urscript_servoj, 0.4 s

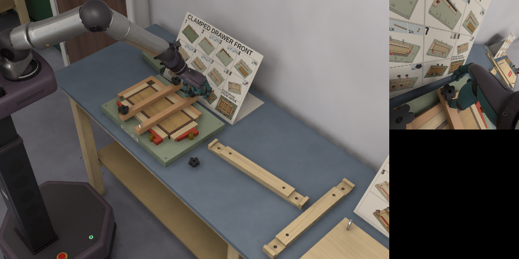R joints 53 64 32 84 79 -30 -86, 580 -352 94, 0 0 -100, 64 -77 0, 54, tips 7 13 124, 24 82 125, 7 82 125, -10 40 66, -21 39 60. Torso joints 829. Base. Camera -447 -1492 1440, 47 53 -71, 74 -67 0
servoj([0.9292, 1.1132, 0.5596, 1.4588, 1.3872, -0.5273, -1.5090])
rq_move(111)
set_thumb([0.007, 0.013, 0.124])
set_index([0.024, 0.082, 0.125])
set_middle([0.007, 0.082, 0.125])
set_ring([-0.010, 0.040, 0.066])
set_little([-0.021, 0.039, 0.060])
set_torso([0.829])
set_base([0.000, 0.000, 0.0000])

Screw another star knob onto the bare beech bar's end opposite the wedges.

servoj([0.9189, 1.1117, 0.5606, 1.4649, 1.3820, -0.5354, -1.4925])
rq_move(98)
set_thumb([0.015, 0.008, 0.124])
set_base([0.000, 0.000, 0.0004])
